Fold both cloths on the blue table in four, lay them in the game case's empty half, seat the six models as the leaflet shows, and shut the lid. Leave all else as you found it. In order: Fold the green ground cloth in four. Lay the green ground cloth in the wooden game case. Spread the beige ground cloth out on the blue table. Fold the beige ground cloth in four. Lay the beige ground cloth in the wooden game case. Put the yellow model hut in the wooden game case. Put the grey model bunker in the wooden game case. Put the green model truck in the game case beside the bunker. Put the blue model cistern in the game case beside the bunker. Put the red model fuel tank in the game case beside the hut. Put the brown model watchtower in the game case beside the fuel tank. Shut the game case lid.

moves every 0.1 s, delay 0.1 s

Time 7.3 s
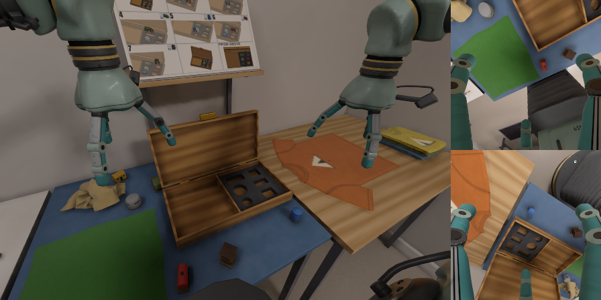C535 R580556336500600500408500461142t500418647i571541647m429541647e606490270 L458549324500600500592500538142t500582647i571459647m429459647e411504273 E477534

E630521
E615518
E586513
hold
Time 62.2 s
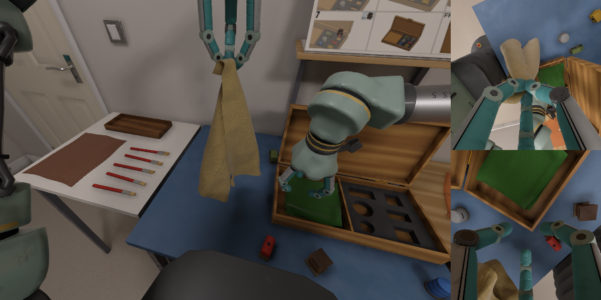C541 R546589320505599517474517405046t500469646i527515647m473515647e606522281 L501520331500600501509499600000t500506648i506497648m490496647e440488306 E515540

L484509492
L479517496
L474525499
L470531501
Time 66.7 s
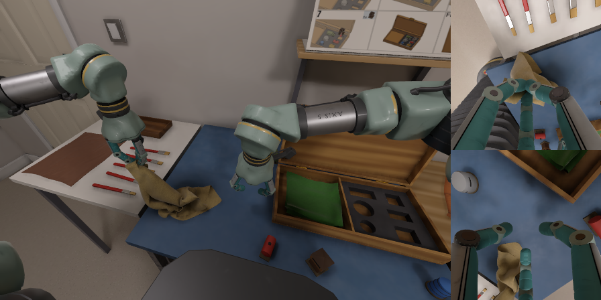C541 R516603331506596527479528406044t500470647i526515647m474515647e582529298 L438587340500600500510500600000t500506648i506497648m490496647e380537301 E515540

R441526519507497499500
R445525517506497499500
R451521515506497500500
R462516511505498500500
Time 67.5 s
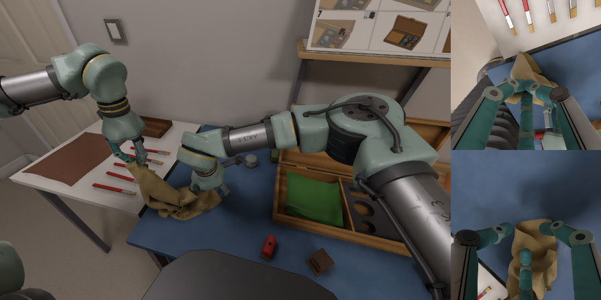C541 R489615340507593536483537409044t500470647i526515647m474515647e552539306 L438587340500600500510500600000t500506648i506497648m490496647e380537302 E515540

hold
hold
R503503498502501500500
R505507497503502499500
R508514495505503499500
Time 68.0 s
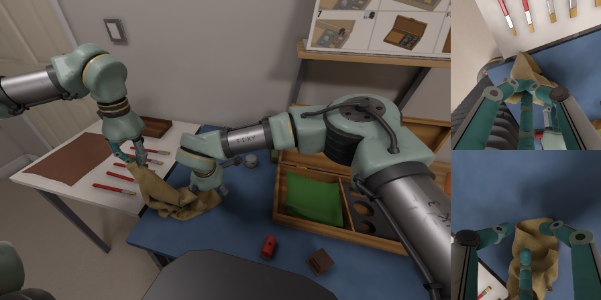C541 R489616340507592537483538409044t500470647i526515647m474515647e551540306 L438587340500600500510500600000t500506648i506497648m490496647e380537302 E515540

R510518494507504499500
R509520494506504499500
R506518496505503499500
R500514498
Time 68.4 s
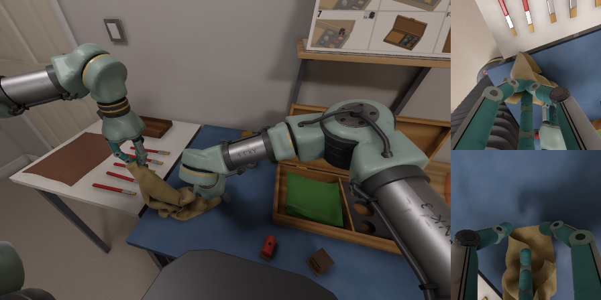C541 R492622339510590543480544412044t500470647i526515647m474515647e551542306 L438587340500600500510500600000t500506648i506497648m490496647e380537302 E515540

R495509499
R492506500
R492503501
R494503501
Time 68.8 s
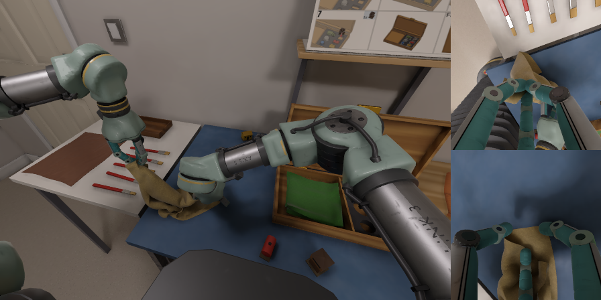C541 R490625339510589544479545413044t500470647i526515647m474515647e549545306 L438587340500600500510500600000t500506648i506497648m490496647e380537302 E515540

R496503500t500504500i496498500m504498500
R497502499t500505500
R498502498t500505500i495498500m504498500
Rt500505500i496498500m504498500
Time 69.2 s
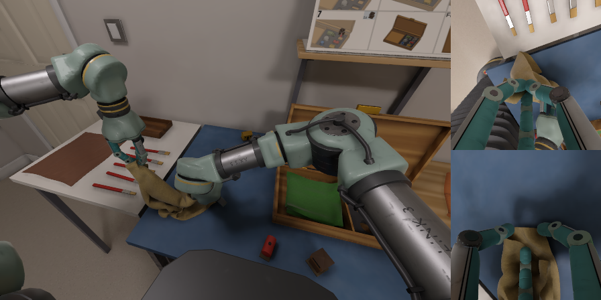C541 R489626340510589544479545413035t500474647i523513646m478512646e547546307 L438587340500600500510500600000t500506648i506497648m490496647e380537302 E515540

R499501497t500505500i496498500m504499500
R499501497t500505500i496498500m504499501
R498501497t500505500i496498500m503499501
Rt500505500i496498500m503499501
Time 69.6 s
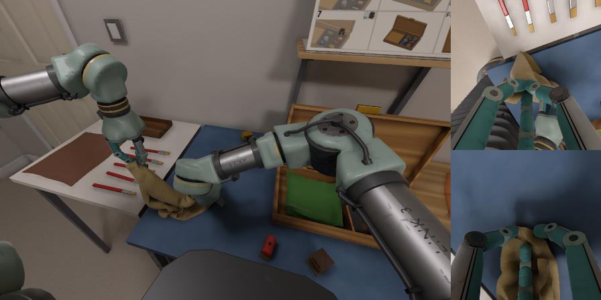C541 R488626339510589544479545413025t500480647i519510646m482509646e547547306 L438587340500600500510500600000t500506648i506497648m490496647e380537302 E515540

R499501497t500505500i496498500m504499500
R499501497t500505500i496498500m504499500
R499501497t500505500i496498500m504499500
R499501497t500505500i496499501m504499501
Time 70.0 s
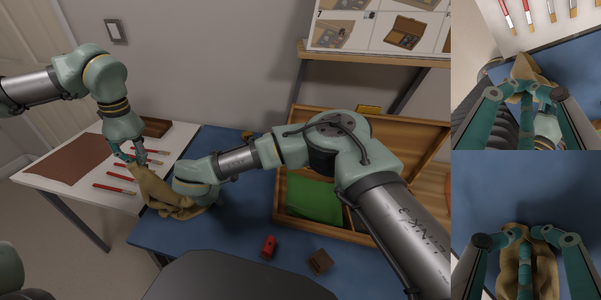C541 R487627339510589544479545413014t500486647i514507646m486506646e546547306 L438587340500600500510500600000t500506648i506497648m490496647e380537302 E515540

R499501497t500505500i496499501m504500501
R499501497t500505500i496499500m504499501
R499501497t500505500i495498500m504499500
Rt500505500i495498500m505499500
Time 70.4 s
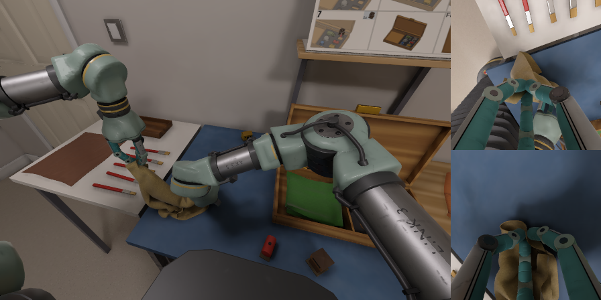C541 R487627339510589544480546413005t500491647i511505647m490504646e545547306 L438587340500600500510500600000t500506648i506497648m490496647e380537302 E515540

R499501498t500506499m505499500
Rt500502499i498501499m506499500
Rm507498499
Rt500502498m508498499
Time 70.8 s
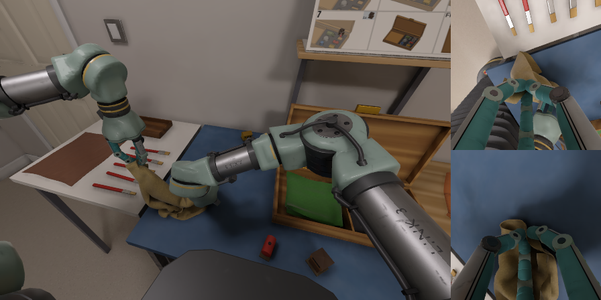C540 R486627339510589544479546413003t500492648i511504648m492502648e545547307 L438587340500600500510500600000t500506648i506497648m490496647e380537302 E515540

Rt500506497i493499497m506499497
Rt500512494i485495493m513495492
Rt500518490i478491487m519491485
R501497498t500519489i476489485m522489484
R501491498
R501482498
R501473499m522489484
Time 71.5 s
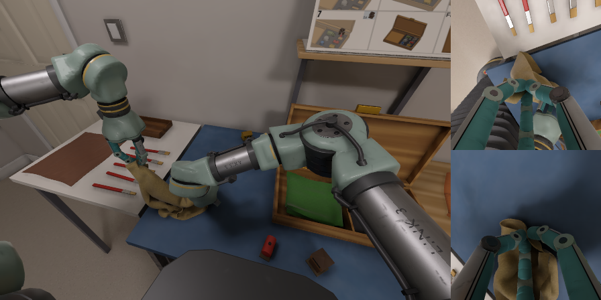C541 R486627338511589544480545413001t500493647i511504647m494502647e545547306 L438587340500600500510500600000t500506648i506497648m490496647e380537302 E515540

R501469499
R501469499
R501477498
R501486499
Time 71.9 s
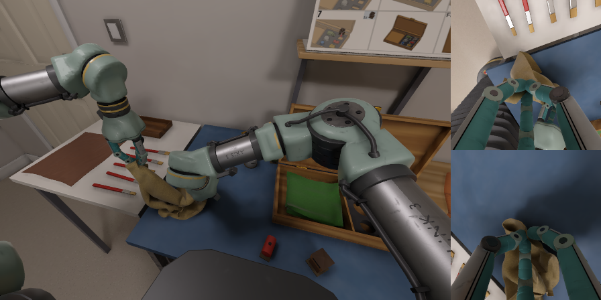C541 R486617338510589544479546413000t500494647i511505647m494502647e546539305 L438587340500600500510500600000t500506648i506497648m490496647e380537302 E515540

hold
hold
hold
hold
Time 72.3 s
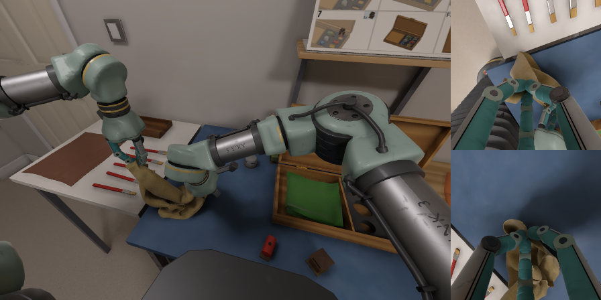C541 R486615338510589544479545413000t500494647i511505647m494502647e546539305 L438587340500600500510500600000t500506648i506497648m490496647e380537302 E515540

hold
R501495498 L501496498
R501491497 L501494498
R501484497 L501490498
R502478496499500500500 L501486498
R503469495 L500481497
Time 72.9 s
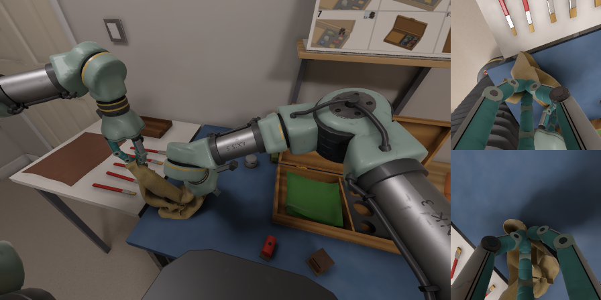C541 R487612338510589544480545413000t500494647i511505647m494502647e547536305 L438585340500600500510500600000t500506648i506497648m490496647e380536301 E515540

R503462494498500501500 L500477496
R504453493 L500472496
R504446492498501501500 L500468495
R504440491498500501500 L499464495
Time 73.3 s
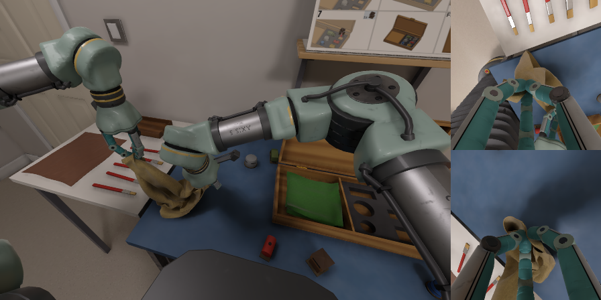C541 R487600336510590543479544413000t500494647i511505647m494502647e549527303 L438578339500600500510500600000t500506648i506497648m490496647e381532301 E515540

R505437490497500501500 L499462494
R506436488496500501500 L498462494
R508437486496501501500 L498463493
R510439483495501501500 L498464491
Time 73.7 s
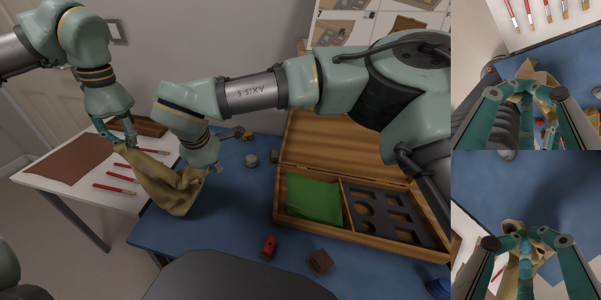C541 R488584334509591540479541411000t500494647i511505647m494502647e552518299 L437568338500600500510500600000t500506648i506497648m490496647e381528300 E515540

R512442479493501502500 L497466489
R514447474492500502500 L496469486
R516451471491500502500 L495471484
R519458467490501502500 L495475482
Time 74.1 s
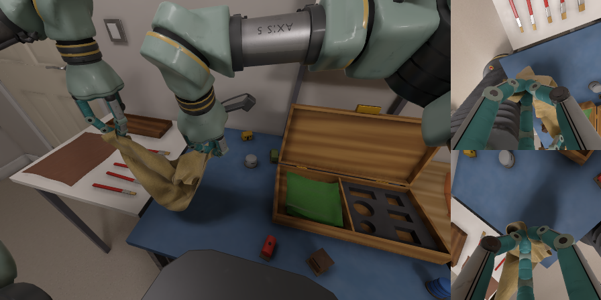C541 R492564327508594533477534409000t500494647i511505647m494502647e557505292 L436557335500600500510500600000t500506648i506497648m490496647e382522297 E515540

R521463465488501503500 L494479481
R523470463487501503500 L493483480
R523476462487501503500 L493486480
R522482463487501503500 L493489480
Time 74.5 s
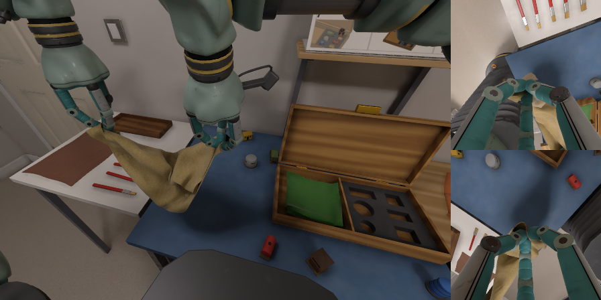C541 R498553318505597522475523406000t500494647i511505647m494502647e563500288 L434551330500600500510500600000t500506648i506497648m490496647e381520294 E515540

R521486464488501503500 L494492481
R519491468489501503500 L494494483
R517495472491501502500 L495496485
R515497477492501502500 L496497487
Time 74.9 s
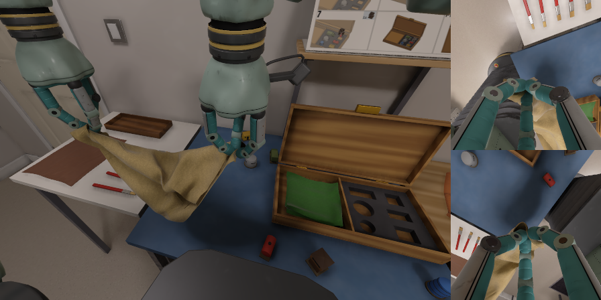C541 R504549306502600509474510404000t500494647i511505647m494502647e571499286 L432548324500600500510500600000t500506648i506497648m490496647e378520291 E515540

R512498481494501501500 L497499489
R509499485495500501500 L498499492
R506499489 L499498494
R504499493498500500500
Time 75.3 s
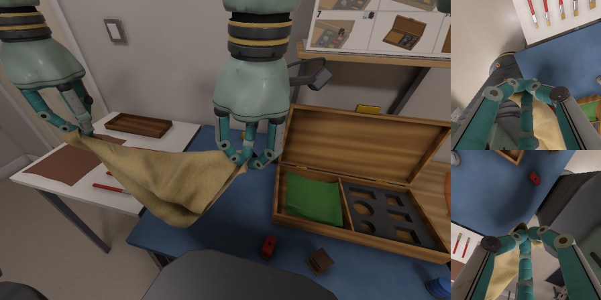C541 R508548300500600502473502404000t500494647i511505647m494502647e576500285 L430548321500600500510500600000t500506648i506497648m490496647e376520289 E515540

hold
hold
L501499498
hold
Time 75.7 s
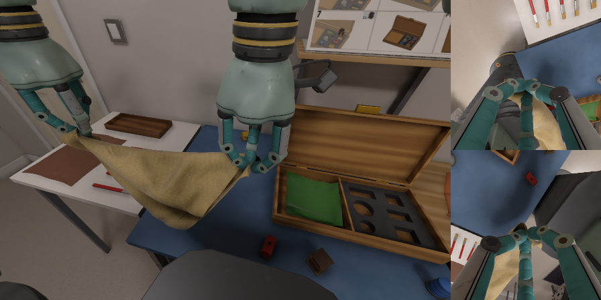C541 R509548298500600500473500404000t500494647i511505647m494502647e577500285 L430548320500600500510500600000t500506648i506497648m490496647e376520288 E515540

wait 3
R501499498
hold
hold
R503504503 L502504504
R504511510 L504511510
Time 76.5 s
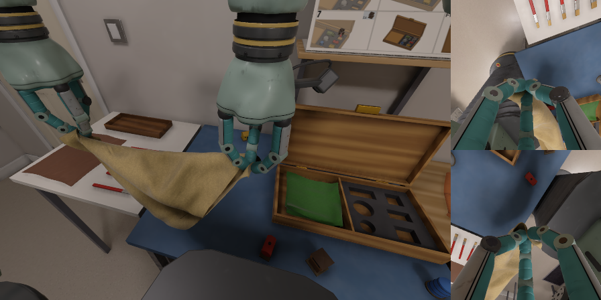C541 R509548298500600500473500404000t500494647i511505647m494502647e577500285 L430548320500600500510500600000t500506648i506497648m490496647e376520289 E515540

R507523522 L507523521
R510534532 L510533532
R513543540 L512542540
R514548545 L514547545e512515525
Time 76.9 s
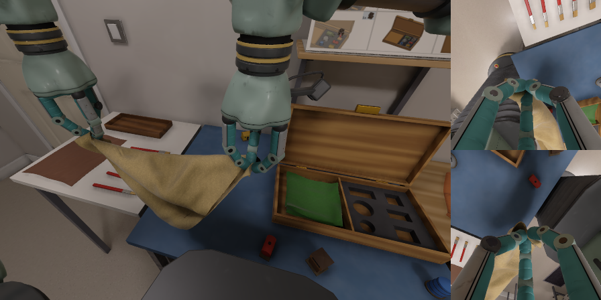C540 R510554304500600500473500404000t500494647i511505647m494502647e578504288 L432554326500600500510500600000t500506648i506497648m490496647e377523292 E515540

R515550547 L514550547
R515551547 L514551547
R515552547 L514551547
R514552547 L514551548
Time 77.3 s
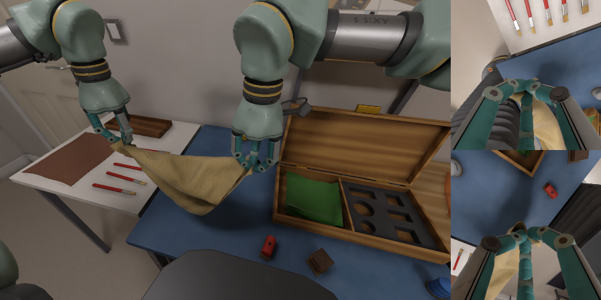C541 R515572320500600499473500404000t500494647i511505647m494502647e580517294 L436572343500600499510501600000t500506648i506497648m490496647e383529302 E515540

R514552548 L514551548
R515551548 L514551548
R515551547 L514551547
R514550546 L514550546
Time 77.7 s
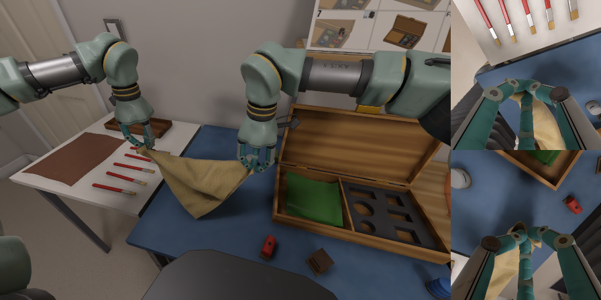C541 R519587334500600499473500404000t500494647i511505647m494502647e579526298 L440586356500600499510501600000t500506648i506497648m490496647e388534309 E515540

R513547543 L513546543
R512542539 L512541539
R511536533 L510535534
R510529528 L509529528
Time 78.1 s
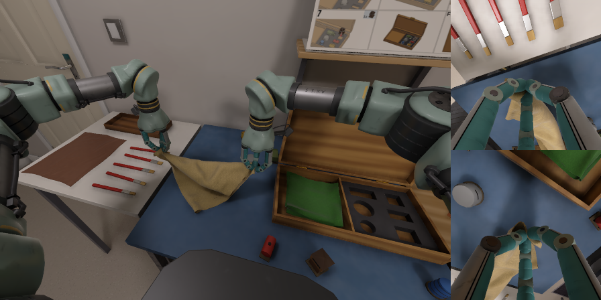C541 R523602348500600499473499404000t500494647i511505647m494502647e575536302 L444602371500600499510501600000t500506648i506497648m490496647e397541318 E515540

R507522521 L507522521
R505515514 L505515514
R503508507 L503508508
hold
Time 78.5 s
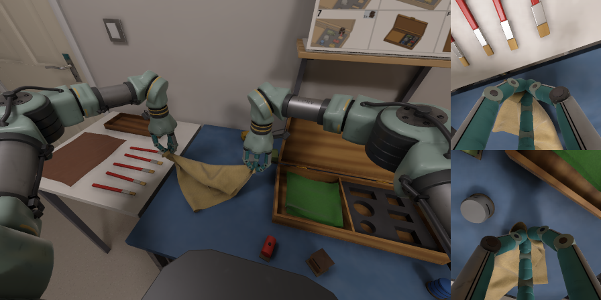C541 R525611357500600500473500404000t500494647i511505647m494502647e572543304 L446611379500600499510501600000t500506648i506497648m490496647e403545323 E515540

hold
hold
hold
R501502499
R502506499
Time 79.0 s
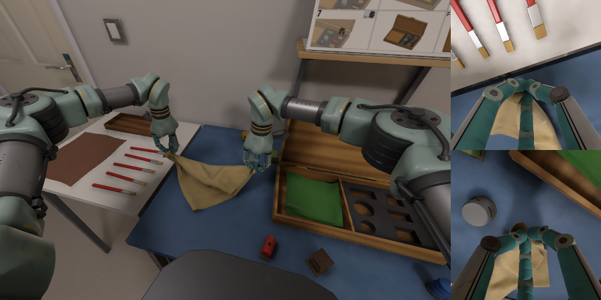C541 R525612358500600500473500404000t500494647i511505647m494502647e571544304 L447612380500600500510500600000t500506648i506497648m490496647e404546323 E515540

R503513500
R504518500
R504520500t500510493i483492489m514493489
R504518500t500497498i496499496m500501496
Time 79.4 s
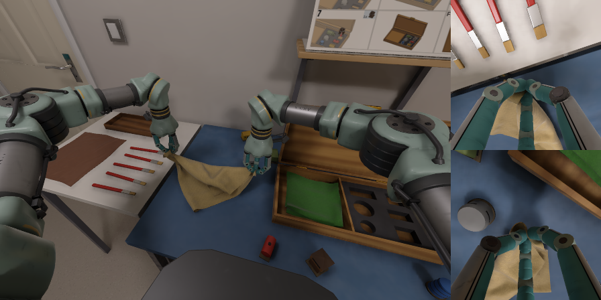C541 R526616358500600500473500404000t500494647i511505647m494502647e571546304 L447612380500600500510500600000t500506648i506497648m490496647e404546323 E515540

R503512500t500487500i505505499m490507499
Rt500486500i507506500m489508500
R501499499t500486501i508506501m488508501
R500492498500500501500t500495501i504503501m494504501
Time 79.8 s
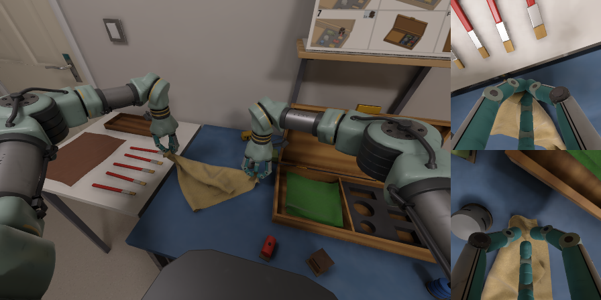C541 R527621358500600500473500404019t500482646i515509646m486508646e571549305 L447612380500600500510500600000t500506648i506497648m490496647e404546323 E515540

R497483497500502502500t500500501i501501500m498501500
R492476496500504503500t500502500
R481474492500508506500m501499500
R469476488500513510500
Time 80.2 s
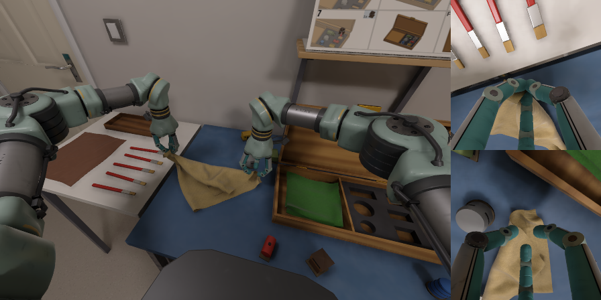C541 R525616358498600500470499404025t500480647i518510646m482510646e572547304 L447612380500600500510500600000t500506648i506497648m490496647e404546323 E515540

R457482485500518514500
R449489483500521516500
R446497481500522517500
R447503481500522517500
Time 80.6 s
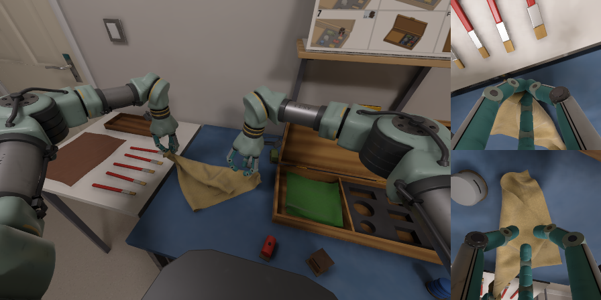C541 R511611354484599502453494412024t500480646i518510646m483510646e572547304 L447612380500600500510500600000t500506648i506497648m490496647e404546323 E515540

R451507483500521517500
R457509484500519515500
R466507487500515512500
R476505490500510509500
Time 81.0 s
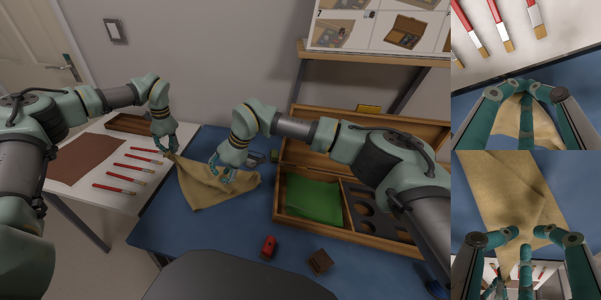C541 R495613349469595507437485424024t500480646i518510646m483510646e572555305 L447612380500600500510500600000t500506648i506497648m490496647e404546323 E515540

R486502494500506505500
hold
hold
hold
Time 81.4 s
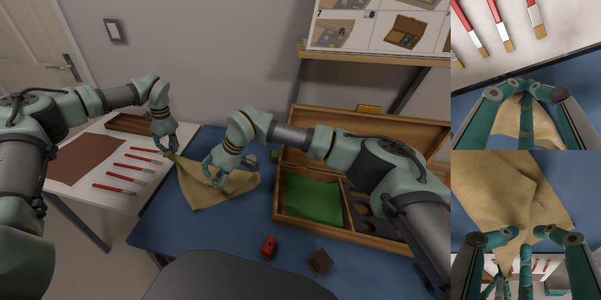C541 R490614348464593510432481429024t500480646i518510646m483510646e572559305 L447612380500600500510500600000t500506648i506497648m490496647e404546323 E515540

hold
R500502495t500504500i497498500m503498500
R499505490t500505500i496498500m504498500e503510498
R499510484i496498500
R498514479t500505500i496498500m504498500
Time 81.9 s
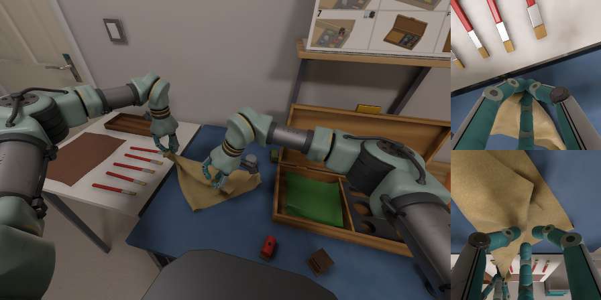C541 R490616346464593510432481429018t500484646i515509646m485508646e572560305 L447612380500600500510500600000t500506648i506497648m490496647e404546323 E515540

R498516478i496498500m504498500
R498518479t500501499i498499499m502499499
R499517486t500506497i492495496m509495496
R501516494t500502499i498498499m503499499
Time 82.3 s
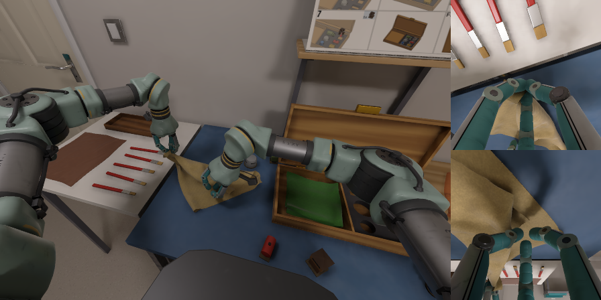C541 R489621340464593510432481429010t500487646i511507646m489506646e574565304 L447612380500600500510500600000t500506648i506497648m490496647e404546323 E515540

R502512502500501500500t500507498i491495496m509495496
R504508508t500510495i487492492m512493492
R504504511t500513493i485491489m515491489
R504504511t500496502i504502503m496503503
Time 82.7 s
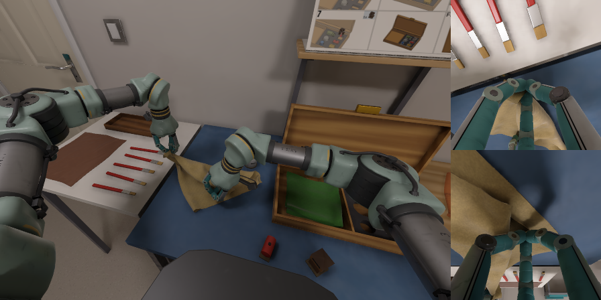C541 R490625341464593510432481429000t500493644i506503644m494503644e574568303 L447612380500600500510500600000t500506648i506497648m490496647e404546323 E515540

R503504508m495503503
R502504505501500500500t500491502i508505503m491505503
R501502502503500500500t500485501i514508501m486508501
R500500501505500499500t500481501i516510501m484509501
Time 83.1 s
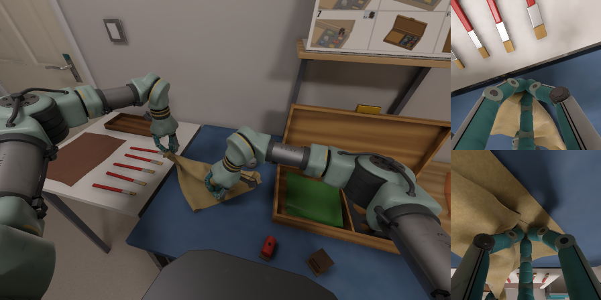C541 R490627344464593510432481429010t500487646i511506646m488507646e573569303 L447612380500600500510500600000t500506648i506497648m490496647e404546323 E515540

R501499501t500480501i517510501
R501499502t500482501i516509501
R501500502t500487501i514508501m497502500
R500500502t500491501i513507502
